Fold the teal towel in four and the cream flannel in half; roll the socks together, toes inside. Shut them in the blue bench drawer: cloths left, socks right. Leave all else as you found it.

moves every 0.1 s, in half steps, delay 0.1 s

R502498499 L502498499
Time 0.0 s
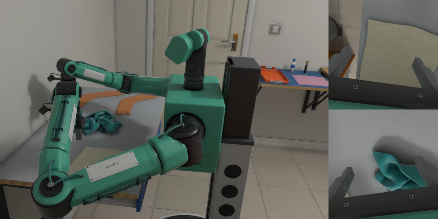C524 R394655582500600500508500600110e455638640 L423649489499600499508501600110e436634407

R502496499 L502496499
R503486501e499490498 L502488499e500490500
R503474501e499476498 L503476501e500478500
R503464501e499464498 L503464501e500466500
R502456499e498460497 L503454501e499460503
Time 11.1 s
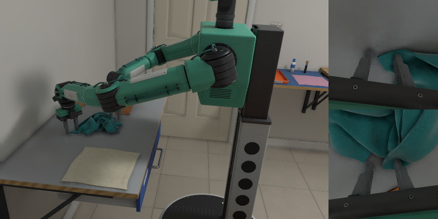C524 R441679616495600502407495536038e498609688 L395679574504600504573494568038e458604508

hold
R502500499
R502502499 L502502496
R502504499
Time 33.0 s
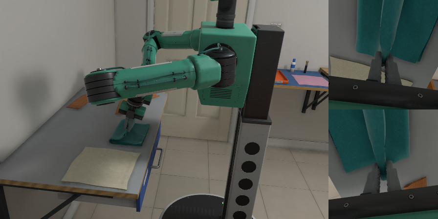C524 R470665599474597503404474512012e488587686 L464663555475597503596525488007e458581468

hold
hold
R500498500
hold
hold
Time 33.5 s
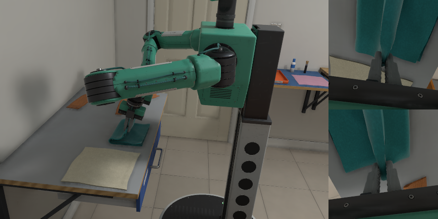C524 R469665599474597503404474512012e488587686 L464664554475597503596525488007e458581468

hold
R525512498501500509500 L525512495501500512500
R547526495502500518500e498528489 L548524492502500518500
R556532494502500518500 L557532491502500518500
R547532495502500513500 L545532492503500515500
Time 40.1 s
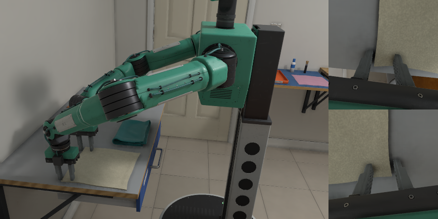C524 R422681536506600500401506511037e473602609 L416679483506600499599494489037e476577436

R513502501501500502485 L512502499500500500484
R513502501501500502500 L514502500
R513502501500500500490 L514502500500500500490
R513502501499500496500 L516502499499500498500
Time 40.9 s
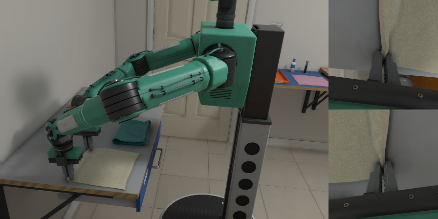C524 R425681536508600499401508511005e472603611 L420679483508600499599492489005e478577434

hold
R504502502500500500490 L504502499500500500490
hold
R504500502 L504502499
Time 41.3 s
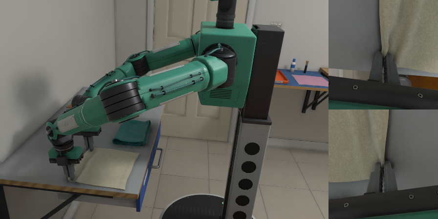C524 R426681536508600499401508511004e472603611 L420679483509600499599491489004e478577434

R516474502 L516476499
R532438500501500502500 L529438497501500504500
R548416499500500507500 L545414496501500509500
R561418498502500513500e486454543 L562416495502500513500e560460443
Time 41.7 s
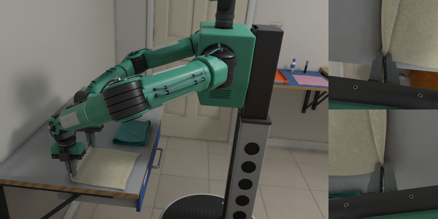C524 R430673535507600499401507511004e471600614 L424672482507600499599493489004e481574430

R572436495502500518500 L573434494502500518500e572470442
R580452494503500522500 L581452491503500522500e584482439
R585478494503500522500 L585478491503500522500e586504445
R589498493503500522500 L589498493503500522500e585514450
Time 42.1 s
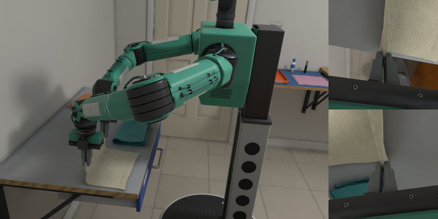C524 R445661534493600501401493511004e469592622 L439659480493600501599507489004e497568417

R588524494504500524500 L591522492501500523500e582520457
R582536493502500525500 L584536492502500525500
R560532496501500516500 L560534496502502518500
R529514500500500507500
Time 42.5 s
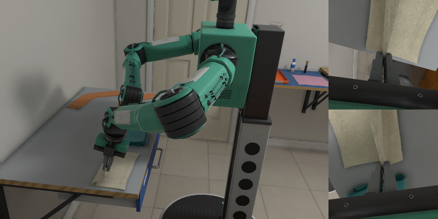C524 R462666532476597503403476510004e469593621 L457665478476597503597524490004e514571408

L504502502
L499498503
hold
hold
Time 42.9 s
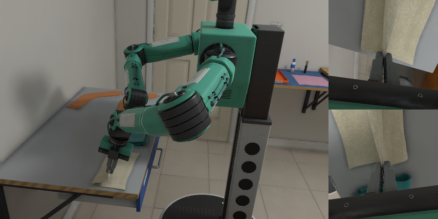C524 R463667532475597503404475511004e469594620 L458666479475597503596525489004e517572407

hold
R504496502501500502500 L503496501
R504496502 L503496501
L503496501499500503500
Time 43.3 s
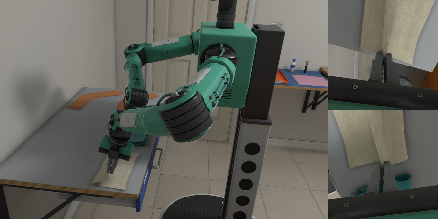C524 R464667532475597503404475510004e469594620 L458665478475597503596525489004e518572407

hold
hold
R521514495499500510500 L520514494501500509500
R540528488501502519500 L534528487502502518500
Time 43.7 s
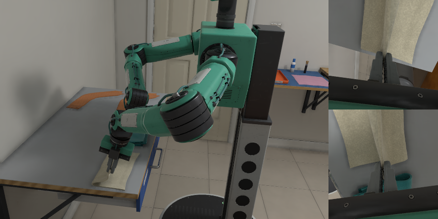C524 R464667532474597503404474511004e469594620 L458665478474596503596527489004e518572407

R548534485503502519500 L542532484502502518500
R538532489503502515500 L537532487502502513500
R528534495 L527534494
R517530500 L519530499499500503500e503514501
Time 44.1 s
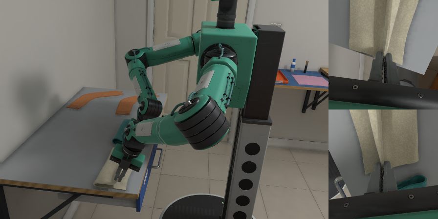C524 R472674529463593505408463511004e471598613 L466673475464593505592537488004e526575404

R511518502 L510518501
hold
hold
L503498501
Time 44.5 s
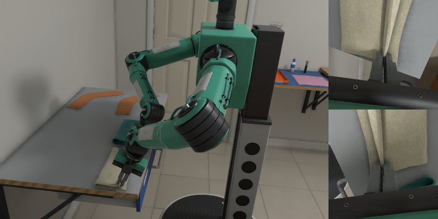C524 R474678529463593505408463511004e471601612 L467676475463593505592537489004e527576404

R501498502500500500510 L503498501498500501510
R504496502 L504494502
R507492503500500500522 L507490500500500500522
R513486501 L513486501
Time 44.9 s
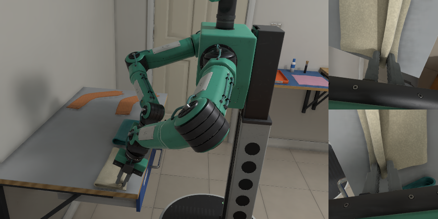C524 R474677529463593505408463511024e471601612 L468676475463593505592537488024e527576404

R517480500500500500508 L517480500501500502508
R522468500 L520468501
R523454502500500500506e497478495 L519454499498502501514
R519444514e491466508 L504440502496506505500
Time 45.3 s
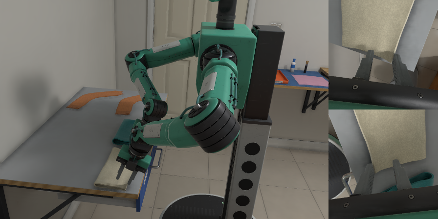C524 R478672528464593505408463511040e471600612 L471671475463593505592538488044e532575403

R508442533500498500500 L480434509492516513532
R492454563501496497500 L442438522483538528500
R481466587501494494503 L410444534472558545500
R474478604501492494500 L394446547465568552500
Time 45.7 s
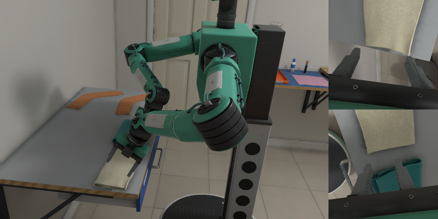C524 R478662537465593504407464509043e469593618 L464658477451587505582548468080e536574402

R472480613501492494500 L392444558463570556500
R475482613503492493500e510466619 L399440568461570557500
R474482612503494493500e518462616 L413436578460568558500
R474484612503494493500e526462618 L424434587458566560500
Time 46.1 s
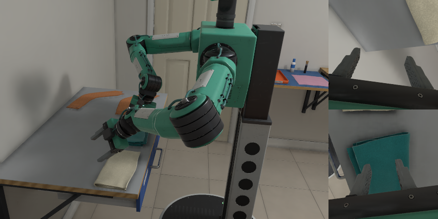C524 R472658560469595503405469503043e469587643 L442647489426565516532556424080e524574405

R472482613501492494504 L432430596456566561500
R474482612501492494500 L444428603454562565500
R472482613501492494503 L454426608452560568500
R474482612503492493500 L466426607450554572500
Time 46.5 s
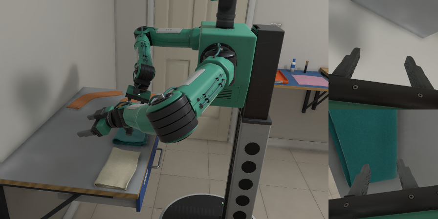C524 R467655583473596502404473498047e476579668 L428632509414537536473528408080e510575410

R474482612503494493500e564466599 L474422609448550576500
R474482612501494494500e567464590 L484422609450542579500
R474482612502492496503 L492420609453536584500
R472484613502492496500 L504420610454532589500
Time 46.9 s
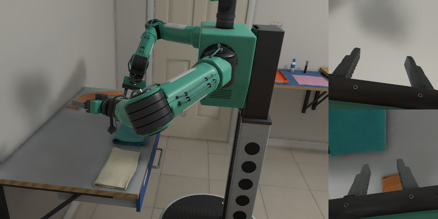C524 R461651606477597501403477493050e490572690 L423617532418507557444470423080e496576418

R472488613503492493500 L519422610458530591500
R472496613501494494500 L533424610462526593500e433496562
R474502612501494494500 L543430606465520596500e434492566
R472508613501492494500 L555432607468516599500e436492570
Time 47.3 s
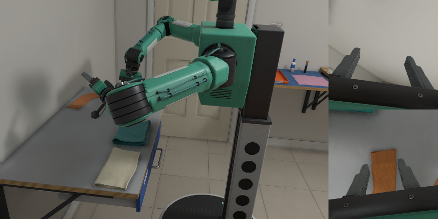C524 R455649630481598501403481487050e506568705 L427601554436478574470419449080e482577429

R472510613501492494500 L563440605473514600500e440494569
R471508611501492494500 L574444600478510604500e444494574
R473506610501492494500 L582450594484508605500e448490576
R473506610501492494500 L590458591490504608500e450492579
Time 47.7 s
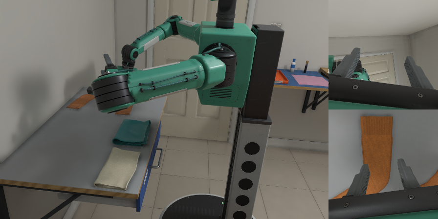C524 R449652653485599500403486481050e520568713 L440589576468456584533412467080e470575444

R473510610501492494500 L594468586496500609500e453492584
R472506608499492496500 L595478583500498608500e458492588
R473508610499492496500 L590496584499494607500e463488585
R473506610501492494500 L575520590491490605500
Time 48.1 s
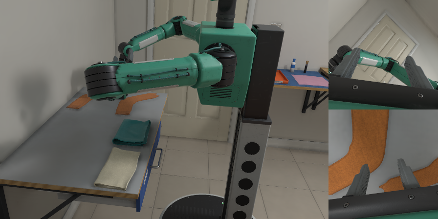C524 R443654677490599499404490476050e527569717 L459583594506448585586460470080e460574461

R475508606501492494500 L556544590482484599500e480516564
R477506595502494496500 L529554582475480582500e498582523
R479504579502496496500 L505558569474476566500e514630503
R482502570502496496500 L487558559472472559500e522632507
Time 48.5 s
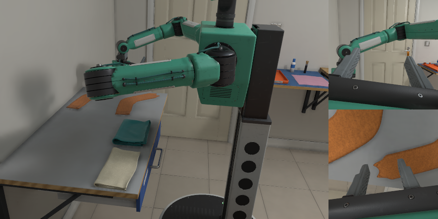C524 R438656699494600498405493471050e528570717 L469592613523470593597519482080e456579473

R479502577501494497500 L471564568469464569500e520616530
R481506580501494497500 L457566572468458577500
R488504554 L465542548478470553500
R496498519
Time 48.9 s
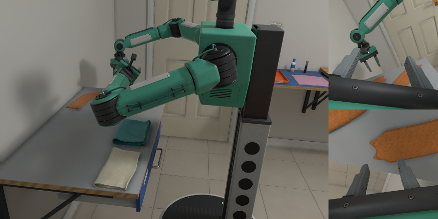C524 R434657715496600498406496467050e524572716 L463605628507498600578562495080e460603479

hold
hold
hold
hold
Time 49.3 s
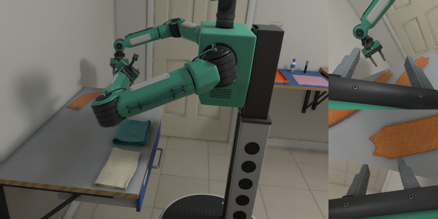C524 R434657715496600499406496467050e524572716 L462606628505500600577564496080e460605480

R499500498 L500502500
hold
hold
R502498496 L502498496
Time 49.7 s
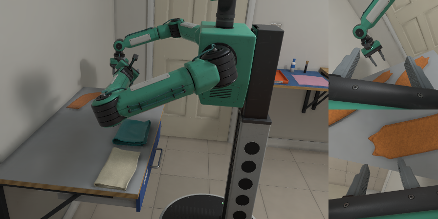C524 R433657716496600498406496467050e523572715 L461606628505500600577564496080e460605481

hold
hold
R504532492
R508568487e479526490
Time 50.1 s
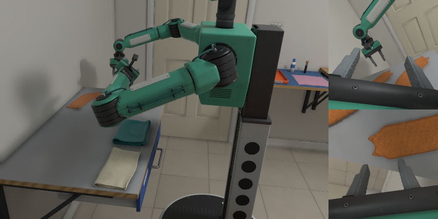C524 R433658715496600499406496467050e523572715 L461606628505500600577564496080e460605481

R509584484e474530486
R507576488e477532487
R506568491e478530486
R506558494
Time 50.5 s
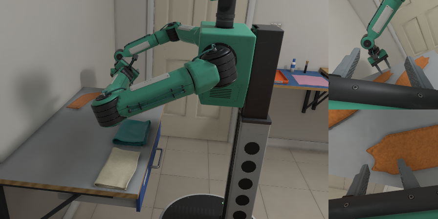C524 R434675713497600499406496467050e520577714 L461607628505500600577564496080e460605481

R502530496
R502510496
hold
hold
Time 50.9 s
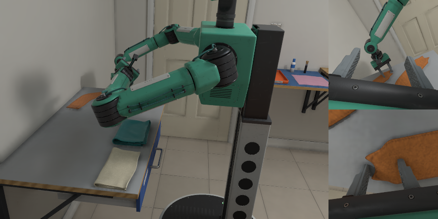C524 R435681713496600499406496467050e518581712 L462606628505500600577564496080e460605481

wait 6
R501500497500498500488
hold
R498500497498500501479
R501500497
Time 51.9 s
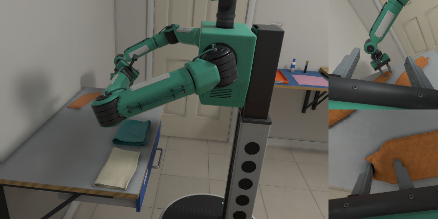C524 R434681712496600499406496466038e518581712 L461606628505500600577564496080e460605481

R501500497500500500490
R501502497501500502490
R499502498499500503492
R499502498498500504492
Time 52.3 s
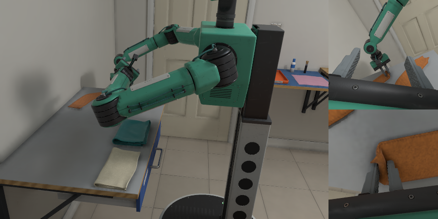C524 R433681712495600498406495467016e518581712 L461606628505500600577564496080e460605481

R501502497498500504500
R502502499499500503495
hold
hold
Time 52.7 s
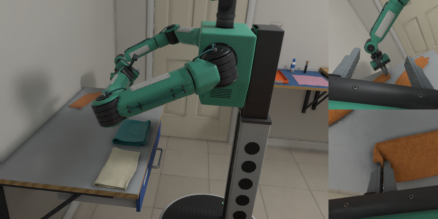C524 R433680712492600497406492467003e519581712 L461606628505500600577564496080e460605481

R518472498
R534448497500500500500
R550438493501498502500
R563448486500494500500
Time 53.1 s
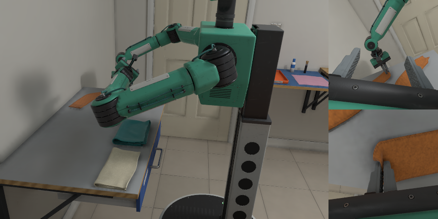C524 R436676712492600497406492467003e523579715 L461607628505500600577564496080e460605481

R576464480498490501500
R585476476498486501500e573482526
R593484476500484500500
R594484475500484500500
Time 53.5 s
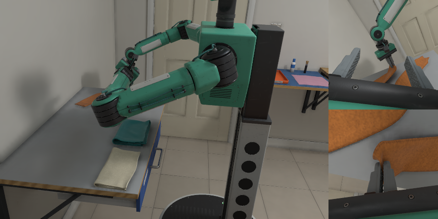C524 R450668708491600497409491461003e539574721 L461606628505500600577564496080e460605480

R596486474498486501500
R589486474498486501500
R558492483
R522496493
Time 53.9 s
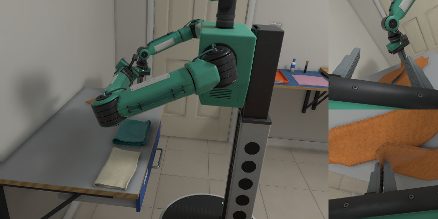C524 R469666703491599495413490451003e557573725 L462606628505500600577564496080e460605480

hold
hold
hold
R503496498
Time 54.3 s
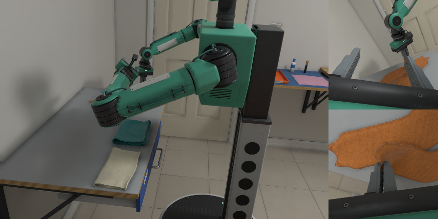C524 R472666703491599495414490450003e559573725 L461607628505500600577564496080e460605480

R503494498
R502494496
R502496496
hold
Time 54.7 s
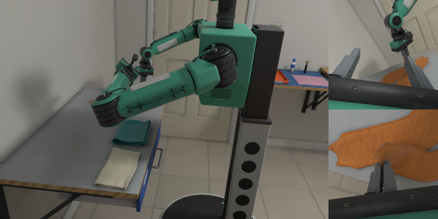C524 R472665702491599495414490450003e560573725 L461606628505500600577564496080e460605480

hold
R533512507500498500500
R562526514
R576534516500496500500
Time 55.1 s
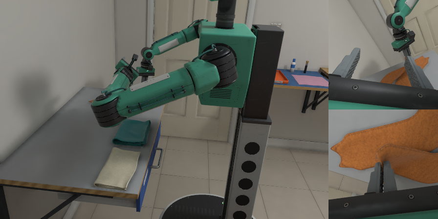C524 R476667703491599495414490450003e562573725 L461607628505500600577564496080e460605481

R567536513
R543540507 L501498497
R517538500500500500513
R508526502
